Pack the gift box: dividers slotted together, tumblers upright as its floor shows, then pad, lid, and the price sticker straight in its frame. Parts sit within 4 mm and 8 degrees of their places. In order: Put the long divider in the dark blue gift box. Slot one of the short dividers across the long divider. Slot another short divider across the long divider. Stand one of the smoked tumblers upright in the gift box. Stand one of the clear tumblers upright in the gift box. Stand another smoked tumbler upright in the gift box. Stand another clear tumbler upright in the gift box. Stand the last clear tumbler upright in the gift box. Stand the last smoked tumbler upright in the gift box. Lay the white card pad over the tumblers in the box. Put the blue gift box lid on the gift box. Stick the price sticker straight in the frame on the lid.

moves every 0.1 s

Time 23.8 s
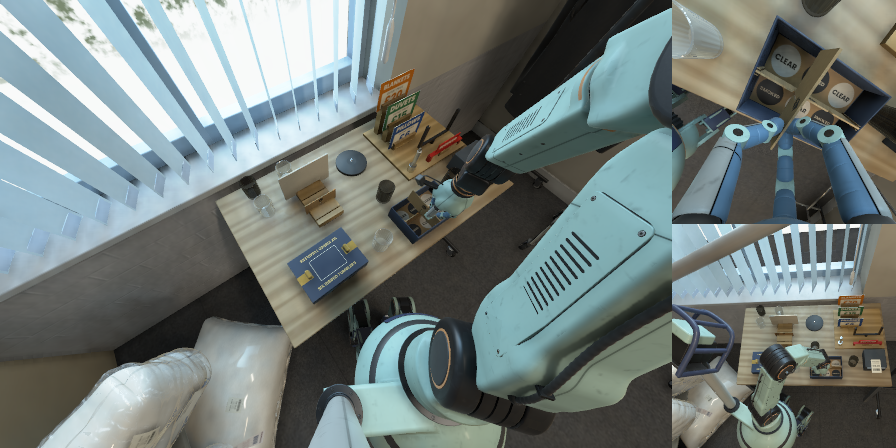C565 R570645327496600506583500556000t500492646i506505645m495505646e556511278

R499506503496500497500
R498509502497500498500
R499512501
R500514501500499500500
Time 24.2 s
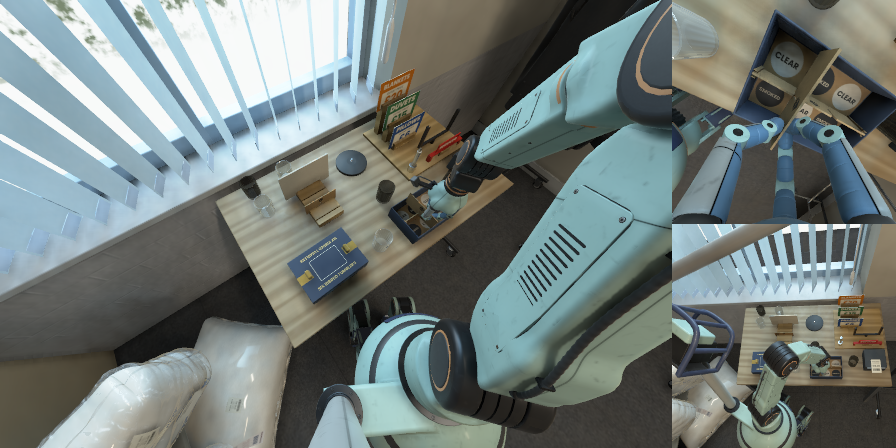C565 R570649328499600502583500555000t500492646i506505645m495505646e557513283

R501516501500498500500
R501516501
R500514501
R500510500
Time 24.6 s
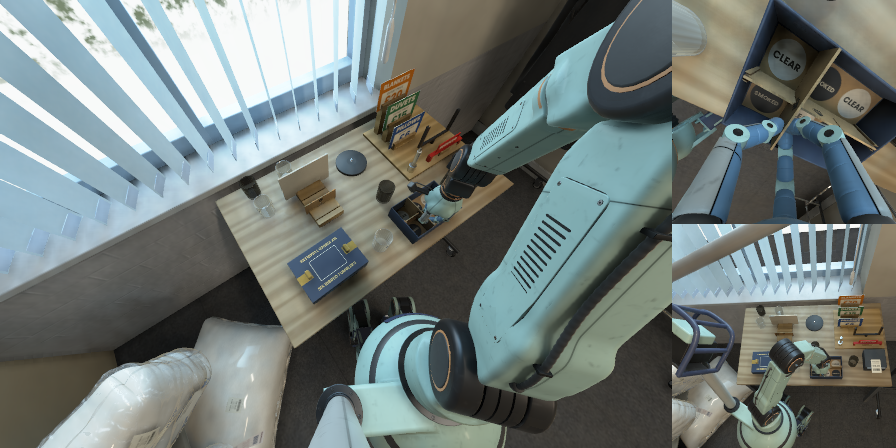C565 R570656328499600501582500557000t500492646i506505645m495505646e558517289

R500507499
hold
R500501500
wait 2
Rt500507496i492495495m508494495
Rt500501500i499500500m501500500
Rt500498500i502501500m498501500
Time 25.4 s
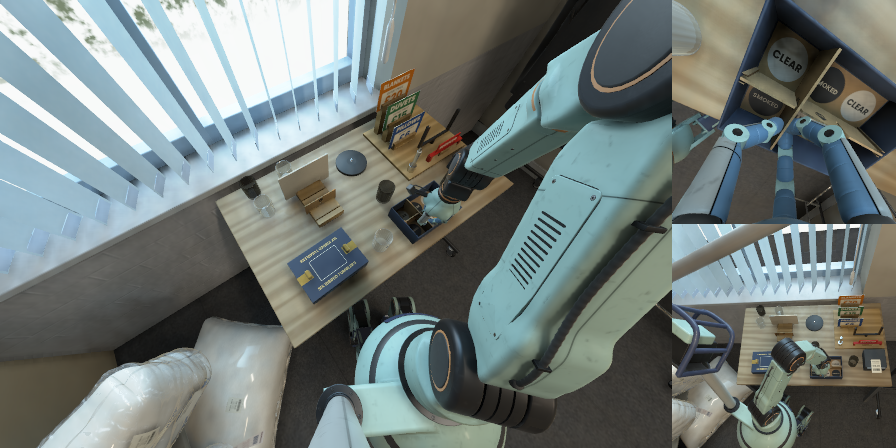C565 R570658328499600502582500557001t500491646i507505645m494505646e558518290

Rt500496500i504502500m497502500
Rt500494500i504501500m494502500
Rt500494500i504501501m493502501
Rt500497500i505501501m491503501
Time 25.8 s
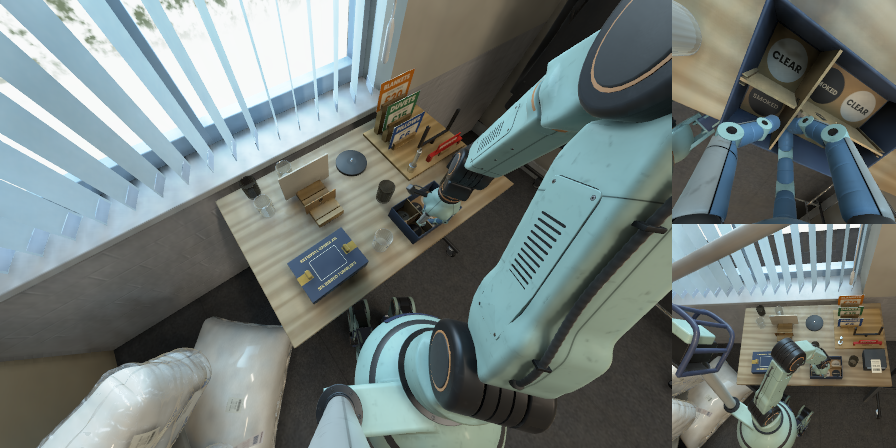C565 R570658328499600502582500557007t500486646i509507645m493506645e558518290

Ri507502502m490503502
R500496500i508502502m489503502
R501490501i509502503m488502503
R501484501m491502503
